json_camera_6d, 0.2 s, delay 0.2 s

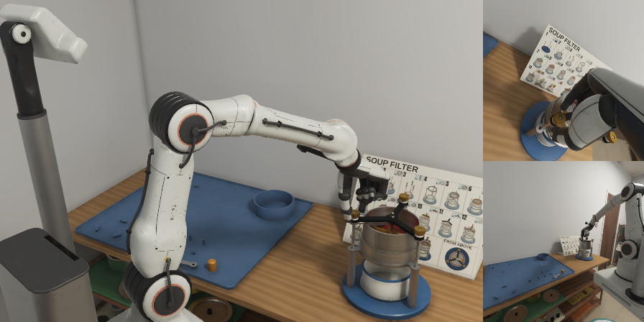R 311 135 1474, 4 91 41, 70 -32 64, 24, tips 22 35 177, 22 98 178, 9 62 105, -14 57 94, -30 56 84. Base. Camera 1036, -4 -90 -42
{"arm": {"position": [0.311, 0.135, 1.474], "rotation": [-0.711, -0.265, 0.652, 0.702, -0.320, 0.636], "gripper": 0.024, "thumb": [0.022, 0.035, 0.177], "index": [0.022, 0.098, 0.178], "middle": [0.009, 0.062, 0.105], "ring": [-0.014, 0.057, 0.094], "little": [-0.030, 0.056, 0.084]}, "base": [0.000, 0.000, 0.000]}

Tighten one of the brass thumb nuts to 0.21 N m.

{"arm": {"position": [0.315, 0.100, 1.454], "rotation": [-0.729, -0.255, 0.635, 0.683, -0.326, 0.653], "gripper": 0.024, "thumb": [0.022, 0.035, 0.177], "index": [0.022, 0.098, 0.178], "middle": [0.009, 0.062, 0.105], "ring": [-0.014, 0.057, 0.093], "little": [-0.030, 0.055, 0.084]}, "base": [0.000, 0.000, 0.000]}
